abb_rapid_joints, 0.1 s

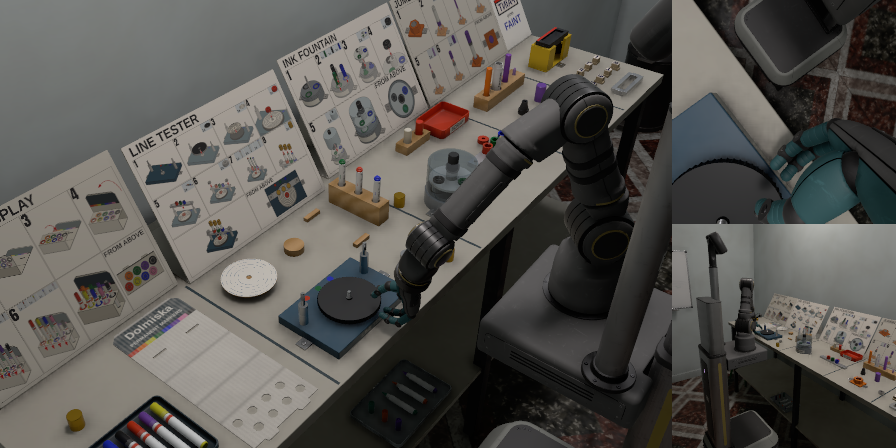R joints -44 13 13 125 -31 34 -105, 336 267 898, 82 9 -57, -57 -6 -82, 27, tips 13 19 104, 20 59 105, 5 60 106. Torso joints 531. Base. Camera -266 1132 1920, 50 -61 -62, -78 -63 -1
MoveAbsJ [-43.9,13.1,12.6,125.0,-30.8,33.9,-105.5], vmax, fine, tool0;
g_MoveTo 27.3;
Set_thumb [12.8,19.5,104.0];
Set_index [20.4,59.2,104.9];
Set_middle [5.1,59.5,105.6];
Set_torso [531.3];
Set_base [0.0,0.0,0.0];

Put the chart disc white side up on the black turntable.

MoveAbsJ [-39.7,11.9,14.9,121.8,-21.6,39.1,-115.9], vmax, fine, tool0;
g_MoveTo 27.4;
Set_thumb [12.5,19.7,104.1];
Set_index [20.4,58.1,105.4];
Set_middle [5.1,58.5,105.6];
